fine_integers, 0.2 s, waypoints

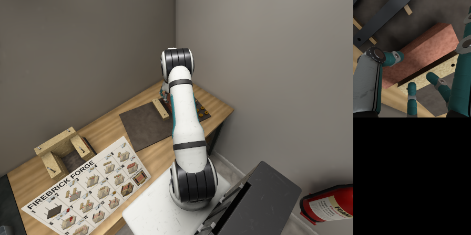R 583 -384 101, 0 0 -100, 27 96 0, 57, tips 0 -37 147, 113 -37 129, 21 30 147, -22 30 147, -112 -37 130. Base. Camera -5 132 900, 43 -43 -80, -70 -71 0
58315,-38446,10142,-4291,-31106,-53,5732,0,-3658,14688,11298,-3680,12903,2110,2996,14666,-2171,2967,14679,-11228,-3673,12961,0,0,0

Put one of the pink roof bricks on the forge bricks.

58406,-38500,8114,-4292,-31111,-54,5665,0,-3656,14693,11301,-3636,12900,2137,3019,14675,-2173,2953,14684,-11195,-3584,12994,1,83,1
